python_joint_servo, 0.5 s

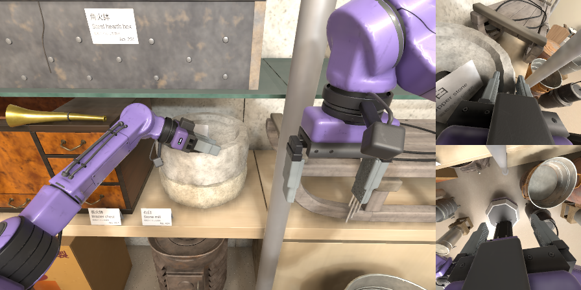R joints 143 40 78 97 81 137 -172, 395 -150 328, 0 0 -100, 0 -100 0, 94. L joints 88 20 115 48 -37 -78 -24, 698 25 222, 21 -86 -47, -95 -29 12, 39. Torso joints 533. Camera 140 3 554, 86 1 -50, 1 -100 0
right.servo_j([2.496, 0.702, 1.364, 1.697, 1.419, 2.396, -3.006])
right.gripper.move(0.094)
left.servo_j([1.543, 0.342, 1.998, 0.844, -0.648, -1.367, -0.420])
left.gripper.move(0.039)
torso.move(0.533)

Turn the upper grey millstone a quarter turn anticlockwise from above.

right.servo_j([2.498, 0.704, 1.363, 1.697, 1.418, 2.398, -3.007])
left.servo_j([1.554, 0.360, 1.876, 1.001, -0.861, -1.054, -0.239])
left.gripper.move(0.028)
torso.move(0.532)
